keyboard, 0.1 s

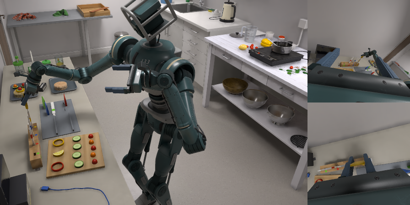R -701 770 1289, -50 84 -22, -40 0 92, 30. L -159 473 972, -99 7 16, 13 -32 94, 110. Base. Camera 1804, 0 51 86, 100 0 0

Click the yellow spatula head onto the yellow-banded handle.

R> f4 x30
